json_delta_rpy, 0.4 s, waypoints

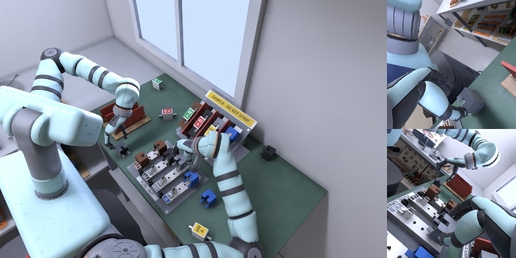R 434 -37 93, -15 13 -98, 0 99 13, 33, tips 13 17 104, 18 62 105, 3 62 105. L 320 192 75, 1 -15 -99, 100 6 1, 45, tips 12 -11 105, 18 -68 105, 4 -68 105. Base. Camera 144 -422 803, 44 49 -76, 74 -67 0

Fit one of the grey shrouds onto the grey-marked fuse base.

{"right": {"position": {"x": -0.1, "y": -0.1, "z": -0.6}, "grip": 0.22, "thumb": {"thumb_x": 0.8, "thumb_y": 12.9, "thumb_z": -2.5}, "index": {"index_x": -0.3, "index_y": -8.9, "index_z": -2.0}, "middle": {"middle_x": 0.1, "middle_y": -5.7, "middle_z": -1.6}}, "left": {"position": {"x": -0.3, "y": -1.4, "z": -1.4}, "grip": 0.58, "thumb": {"thumb_x": 0.1, "thumb_y": 2.0, "thumb_z": 0.0}, "index": {"index_x": 0.0, "index_y": -2.1, "index_z": 0.0}, "middle": {"middle_x": 0.0, "middle_y": -1.5, "middle_z": 0.0}}}
